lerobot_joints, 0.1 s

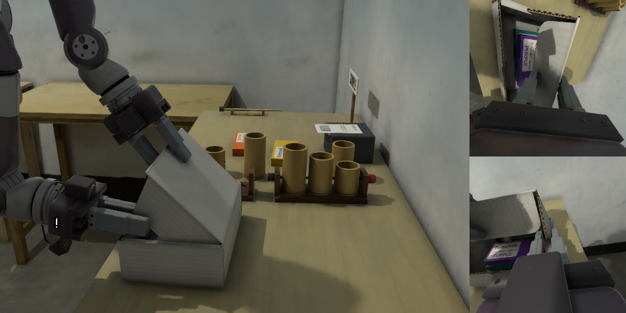R joints -27 31 85 73 25 -87 3, 464 -91 904, 98 2 -18, 3 -100 1, 17. L joints -28 23 35 103 51 -20 -116, 483 28 953, 57 0 -82, 82 -1 57, 40. Torso joints 758. Base. Camera 673 -642 1232, -11 92 -37, 99 12 0
{"right_j1.pos": -26.9, "right_j2.pos": 31.0, "right_j3.pos": 84.6, "right_j4.pos": 72.5, "right_j5.pos": 25.1, "right_j6.pos": -87.2, "right_j7.pos": 3.2, "right_grip.pos": 18, "left_j1.pos": -28.4, "left_j2.pos": 23.0, "left_j3.pos": 34.8, "left_j4.pos": 103.5, "left_j5.pos": 51.3, "left_j6.pos": -20.1, "left_j7.pos": -116.0, "left_grip.pos": 42, "t1.pos": 757.6, "forward.pos": 0.0, "left.pos": 0.0, "turn_left.pos": 0.0}

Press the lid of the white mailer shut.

{"right_j1.pos": -30.3, "right_j2.pos": 27.7, "right_j3.pos": 85.1, "right_j4.pos": 79.6, "right_j5.pos": 28.1, "right_j6.pos": -88.6, "right_j7.pos": 6.0, "right_grip.pos": 18, "left_j1.pos": -28.4, "left_j2.pos": 21.8, "left_j3.pos": 36.1, "left_j4.pos": 102.5, "left_j5.pos": 52.9, "left_j6.pos": -19.6, "left_j7.pos": -117.7, "left_grip.pos": 40, "t1.pos": 754.8, "forward.pos": 0.0, "left.pos": 0.0, "turn_left.pos": 0.0}
